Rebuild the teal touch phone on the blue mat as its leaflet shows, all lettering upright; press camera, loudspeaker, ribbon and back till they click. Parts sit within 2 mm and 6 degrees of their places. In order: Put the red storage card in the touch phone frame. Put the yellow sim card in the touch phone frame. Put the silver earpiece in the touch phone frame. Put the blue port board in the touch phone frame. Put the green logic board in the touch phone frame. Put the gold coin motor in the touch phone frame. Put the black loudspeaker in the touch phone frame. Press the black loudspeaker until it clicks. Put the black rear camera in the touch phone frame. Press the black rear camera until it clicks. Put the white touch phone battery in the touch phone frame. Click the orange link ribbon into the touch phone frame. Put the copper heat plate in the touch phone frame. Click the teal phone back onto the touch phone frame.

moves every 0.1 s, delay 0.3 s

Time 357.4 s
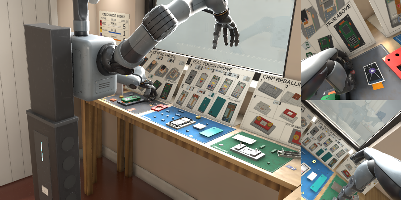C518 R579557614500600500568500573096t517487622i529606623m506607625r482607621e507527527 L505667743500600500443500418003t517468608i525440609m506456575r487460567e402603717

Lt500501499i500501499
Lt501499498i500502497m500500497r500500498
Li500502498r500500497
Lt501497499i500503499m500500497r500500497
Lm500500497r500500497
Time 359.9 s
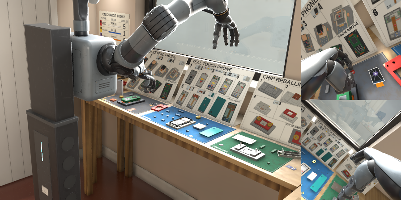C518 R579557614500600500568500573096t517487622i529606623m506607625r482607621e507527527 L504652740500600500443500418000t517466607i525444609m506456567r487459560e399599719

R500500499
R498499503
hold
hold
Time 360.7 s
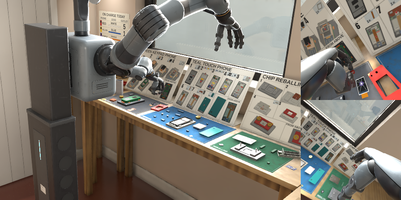C518 R579557600500600500575500566096t517487622i529606623m506607625r482607621e500527519 L516652732500600500436500423000t517466607i525444609m506456567r487459560e409599721

L502492494
L505481486
L510470474499500501500
L514467463
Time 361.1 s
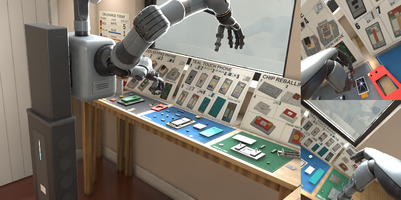C518 R579557600500600500575500567096t517487622i529606623m506607625r482607621e500527519 L516652732500600500436500423000t517466607i525444609m506456567r487459560e409599721

L517477453499499501500
L518491448498499502500e533502489
L518498445498499502500e535503486
L518499445e535505482
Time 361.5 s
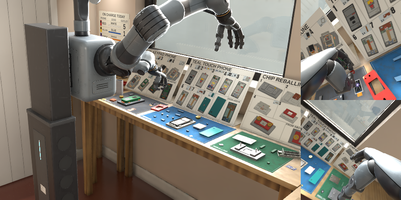C518 R579557600500600500575500567096t517487622i529606623m506607625r482607621e500527519 L520641722499600499436499423000t517466607i525444609m506456567r487459560e415597721

L517500444498500501500e535506478
L516500444498500502500e534505476
L514503444498499502500e533505474
L513507445e530505472
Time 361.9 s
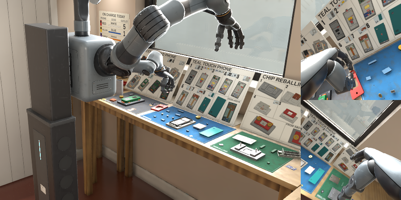C518 R579557600500600500575500566096t517487622i529606623m506607625r482607621e500527519 L528639698498600497437496422000t517466607i525444609m506456567r487459560e430599715

L511518448499500501500e525508471
L509530454498500501500e519511471
L507537460e513513472
L506537467499499500500e510512475
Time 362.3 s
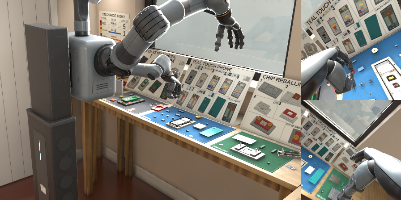C518 R579557600500600500575500566096t517487622i529606623m506607625r482607621e500527519 L535640674495600494438493422000t517466607i525444609m506456567r487459560e444601704

L504529476
L502519486
L501509493
hold
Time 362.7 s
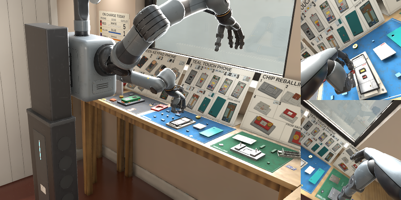C518 R579557600500600500575500567096t517487622i529606623m506607625r482607621e500527519 L539655656494600492439490422000t517466607i525444609m506456567r487459560e451606692

hold
hold
hold
L499502501t501498500i500503498r500499500
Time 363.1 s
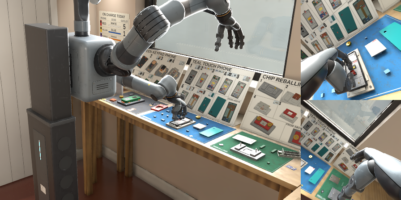C518 R579557600500600500575500567096t517487622i529606623m506607625r482607621e500527519 L540660652494600492439490421000t517466607i525444609m506456567r487459560e453608688

L499504501
L499505501499500500500m500500501r500500501
L499504501i500502499
L499503501
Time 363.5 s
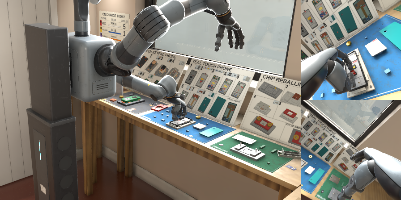C518 R579557600500600500575500567096t517487622i529606623m506607625r482607621e500527519 L540661653494600492439490421000t517466608i525445609m506456567r487459560e452608688

L499503500500500501500m500500501r500500501
L500503501
L500502500
L500501500
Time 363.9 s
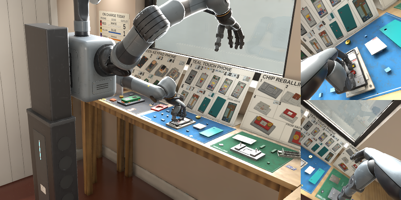C518 R579557600500600500575500567096t517487622i529606623m506607625r482607621e500527519 L539662653494599491439489421000t517466608i525445608m506456568r487459560e452609689

Lm500500501r500500501
hold
Li500501500
hold
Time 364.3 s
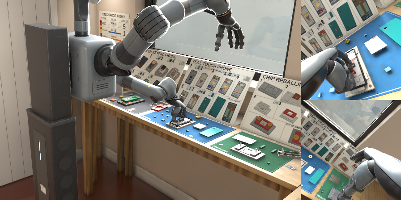C518 R579557600500600500575500567096t517487622i529606623m506607625r482607621e500527519 L539663653493599491439489421000t517466608i525445608m506456569r487459561e452609688

hold
L500500500500497500500
L500500500500495500500
L500500499500496500500
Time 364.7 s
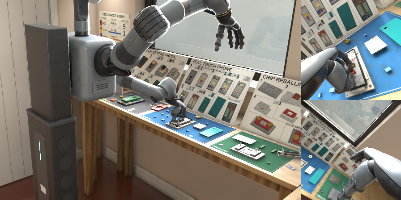C518 R579557600500600500575500567096t517487622i529606623m506607625r482607621e500527519 L539663653493599491439489421000t517466608i525445609m506456570r487459562e452609688

hold
hold
hold
hold
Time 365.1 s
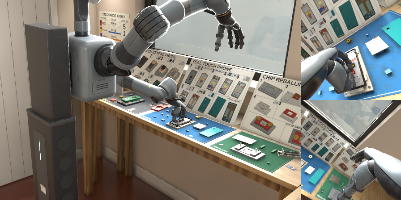C518 R579557600500600500575500567096t517487622i529606623m506607625r482607621e500527519 L539663653494599491443489418000t517466608i525445609m506456570r487459562e452609687

hold
L500501501
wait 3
Lt500499499
Lt500500501i500501500
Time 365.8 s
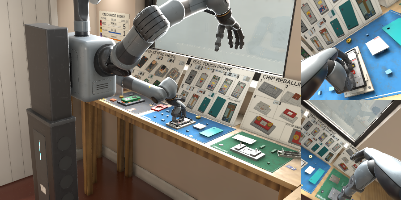C518 R579557600500600500575500567096t517487622i529606623m506607625r482607621e500527519 L539663653494599491443489418000t517466608i525445609m506456570r487459562e452609687

Lt500501500i500499500
Lt500502500i500498500
hold
Lt500502500i500498500
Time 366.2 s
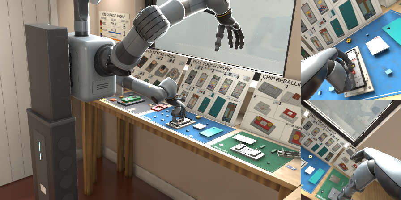C518 R579557600500600500575500567096t517487622i529606623m506607625r482607621e500527519 L539663653493599491443489418000t517466608i525445609m506456570r487459562e452609687

Lt500502500i500499500
hold
L500499500t500502501
L499496500500500499500t500502501
L498493500501500499500
L496491500503500498500t500499500i500499500m500500502r500500502
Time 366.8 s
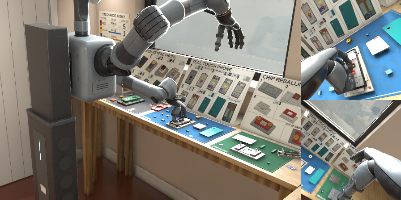C518 R579557600500600500575500567096t517487622i529606623m506607625r482607621e500527519 L539664653493599491443489418002t517467607i525442609m506456570r487459562e452609687

L495489500504500497500t500498500m500500503r500501503
L493490500504500497500m500500504r500501503
L493491500504500497500r500501502
L495494500503500498500m500500502r500500502
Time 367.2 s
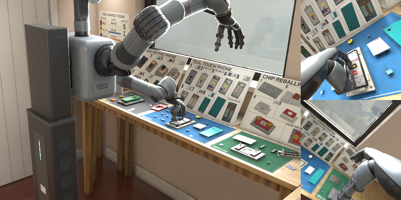C518 R579557600500600500575500567096t517487622i529606623m506607625r482607621e500527519 L539661653495600493443492418003t517469608i525442609m506456570r487459563e452609688

L497497500502500499500
L499499500
hold
hold
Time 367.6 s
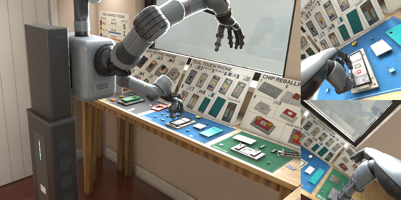C518 R579557600500600500575500567096t517487622i529606623m506607625r482607621e500527519 L536657653500600499443499418002t517467608i525441609m506456574r487460566e451609690

hold
L504504499500503500500t500503500i501496500
L509508498500506500500
L508509498500505500500e503496499
L505508499500503500500
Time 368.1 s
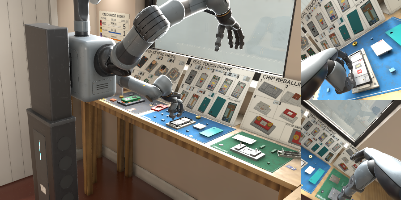C518 R579557600500600500575500567096t517487622i529606623m506607625r482607621e500527519 L536657653500600499443499418002t517467608i525441609m506456575r487460567e451609690

hold
hold
hold
hold
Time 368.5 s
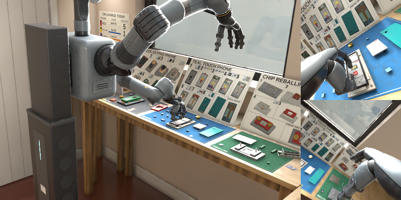C518 R579557600500600500575500567096t517487622i529606623m506607625r482607621e500527519 L539660653499600500438499422007t517470608i525437609m506456575r487460567e452608689

hold
L500502500
L500504500
L500505500
L500504500
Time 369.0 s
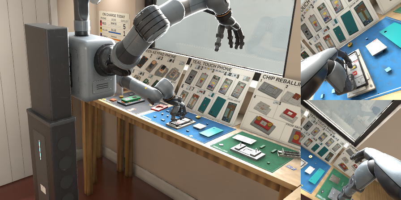C518 R579557600500600500575500567096t517487622i529606623m506607625r482607621e500527519 L539661653500600500437499422007t517470608i525437609m506456575r487460567e452608689

L500503500
L500502500
L500500500
hold
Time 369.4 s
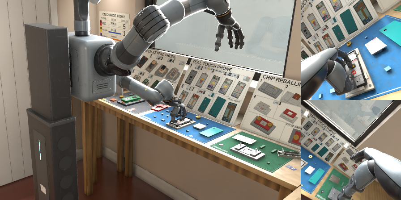C518 R579557600500600500575500567096t517487622i529606623m506607625r482607621e500527519 L539663653499600500437499422007t517470608i525437609m506456575r487460567e452609689

hold
hold
Lt500500499
hold
hold
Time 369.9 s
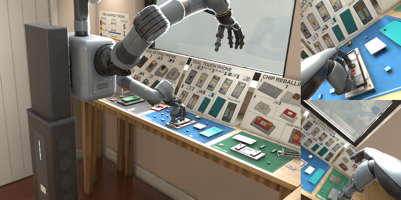C518 R579557600500600500575500567096t517487622i529606623m506607625r482607621e500527519 L539663653499600499437499422007t517470608i525437609m506456575r487460567e452609689

L499500499t500500501
L499501498500500499500t500500501
hold
L500500500
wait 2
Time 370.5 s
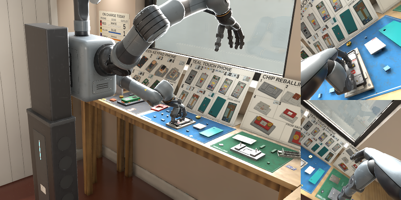C518 R579557600500600500575500567096t517487622i529606623m506607625r482607621e500527519 L539663652500600499437500422006t518469607i525437609m506456575r487460567e451609688

hold
Lt499501500
hold
Li500501500
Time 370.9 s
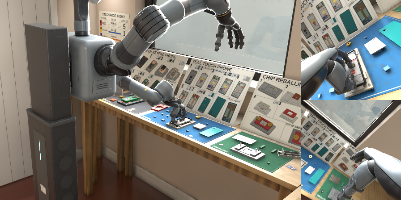C518 R579557600500600500575500567096t517487622i529606623m506607625r482607621e500527519 L539663652500600499437500422007t517470607i525437609m506456575r487460567e451609688

Lt500496500i499505500
hold
Li499505500
Lt500497500i499505500
Li499505500
Lt500497500i499505499
Lt500497500
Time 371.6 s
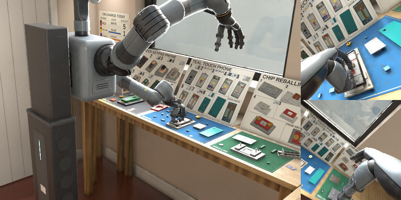C518 R579557600500600500575500567096t517487622i529606623m506607625r482607621e500527519 L539663652500600500437500422001t517466607i525442609m506456575r487460567e451609688

Lt500496500i500502500
Lt500496500
Lt500496500i500501500
Lt501499499i500502499
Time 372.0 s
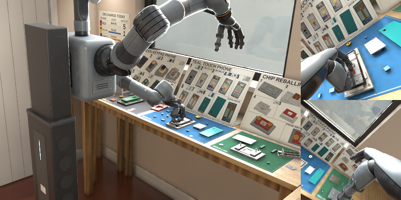C518 R579557600500600500575500567096t517487622i529606623m506607625r482607621e500527519 L539663652500600500437500422000t517463607i524448609m506456575r487460567e451609688

Lt501498498i500503498m500500498r500500498
Lm500500497r500500497
Li500503499m500500497r500500497
Lt500498499m500500497r500500497
Lm500500497
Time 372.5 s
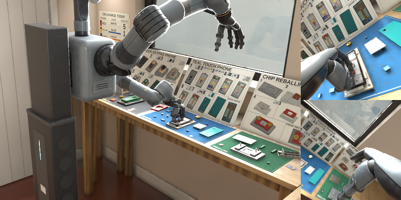C518 R579557600500600500575500567096t517487622i529606623m506607625r482607621e500527519 L539663652500600500437500422000t517461607i524449609m506456573r487460566e451609688

Lr500499498
Lt501499500i500500499m500500499r500499500
Lt501503500i501495500m500500503r500500502
Lt500507501i501490500m500500505r500501504
Lt500508501i501490500m500500505r500501504
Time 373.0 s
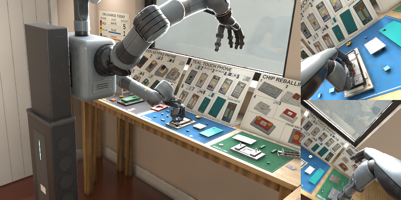C518 R579557600500600500575500567096t517487622i529606623m506607625r482607621e500527519 L539663652500600500437500422000t517461607i524450609m506456569r487459562e451609688

Lt500505500
Lt500504500
L500501500
Lt500501500
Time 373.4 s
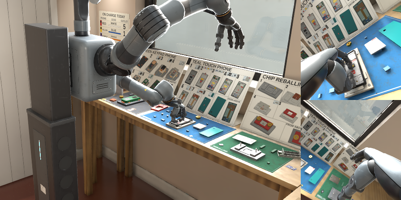C518 R579557600500600500575500567096t517487622i529606623m506607625r482607621e500527519 L539663652500600500437500422002t517467608i525440609m506456574r487460566e451609688

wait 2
L499499500
L499497500t500501501
L498494500501500500500
L497490501t500499500
L495489502t500499500
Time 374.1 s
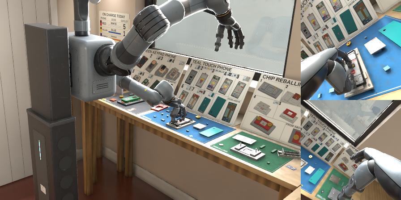C518 R579557600500600500575500567096t517487622i529606623m506607625r482607621e500527519 L539663652500600499437500422005t517469607i525438609m506456575r487460566e451609688

L494489502
L494492501
L496494500
L498497500
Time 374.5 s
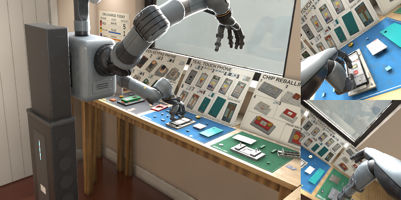C518 R579557600500600500575500567096t517487622i529606623m506607625r482607621e500527519 L538659653500600500437501422005t517469608i525438609m506456575r487460566e451608690

L499499500
hold
hold
L496490506t500501500
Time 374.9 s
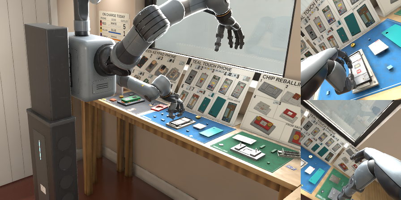C518 R579557600500600500575500567096t517487622i529606623m506607625r482607621e500527519 L536657653500600500437500422005t517469608i525438609m506456575r487460566e450608691

L492479514500499500500
L485467524500498500500e489491523
L479461533500498500500e483489530
L472468542500498501500e473492533
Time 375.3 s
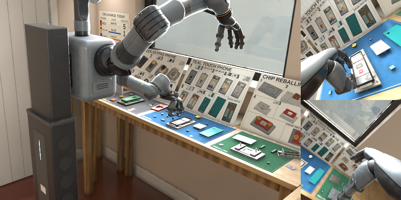C518 R579557599500600500575500567096t517487622i529606623m506607625r482607621e500527519 L535654655500600500437501422006t517469608i525438609m506456575r487460566e449608692

L467482548500497501500e463496533
L464493550500497501500e455498532
L462498550500497501500e450497530
L460500550500497500500e446494527
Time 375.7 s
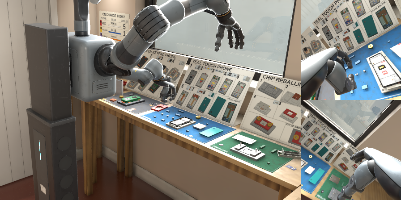C518 R579557600500600500575500567096t517487622i529606623m506607625r482607621e500527519 L525640670500600500440501420006t517470608i525438609m506456575r487460566e441605704

L458500549500497500500
L457500547500497501500
L456500545500497501500
L454500544500497501500e439477510
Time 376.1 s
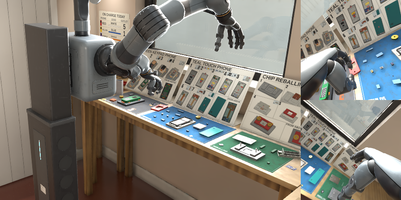C518 R579557600500600500575500567096t517487622i529606623m506607625r482607621e500527519 L507639691501600500444501417006t517470608i525438609m506456575r487460566e419603717

L453500543501497500500e438471505
L452500542501497500500e440465499
L452500540500497500500e441457494
L450500539500497500500e445449488
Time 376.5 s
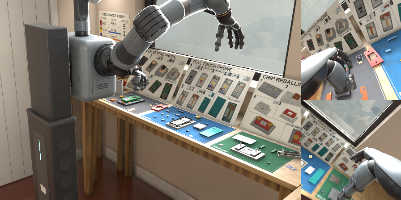C518 R579557600500600500575500567096t517487622i529606623m506607625r482607621e500527519 L487639710500600500447500415006t517470608i525438609m506456575r487460566e393596722

L449500538500497501500e452437483
L448500537500497501500e464426478
L449502537500496500500
L451513533500497500500
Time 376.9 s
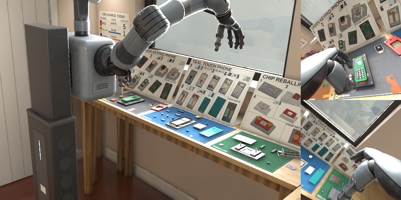C518 R579557600500600500575500567096t517487622i529606623m506607625r482607621e500527519 L466639727500600500451501413006t517470608i525438609m506456575r487460566e367578719

L455525530500497500500
L462536525
L469541521500498500500
L478534514
